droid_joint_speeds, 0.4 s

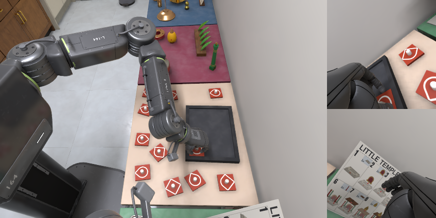R joints 121 38 -111 106 -102 68 -109, 555 -121 277, 0 0 -100, 100 0 0, 81, tips 13 -10 103, 18 89 104, 3 90 105, -11 90 102, -24 88 86. L joints 84 45 -106 111 41 -76 99, 530 183 57, -2 0 -100, -94 -34 2, 12, tips 12 -22 105, 13 -57 105, 6 -37 56, -9 -35 50, -18 -33 45. Torso joints 582. Base. Camera 531 -122 703, -19 57 -80, 97 22 -7

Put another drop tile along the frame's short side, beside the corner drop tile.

[0.00, 0.00, 0.00, 0.00, 0.00, 0.00, 0.00, 0.00, 0.000, 0.000, 0.000, 0.000, 0.000, 0.000, 0.000, 0.000, 0.000, 0.000, 0.000, 0.000, 0.000, 0.000, 0.000, 0.18, -0.50, -0.33, -0.21, 0.05, 0.16, 0.26, 0.84, 0.000, 0.000, 0.000, 0.000, 0.000, 0.000, -0.002, -0.001, 0.007, 0.000, 0.003, 0.010, 0.000, 0.000, 0.000, -0.001, 0.000, 0.000, 0.000]
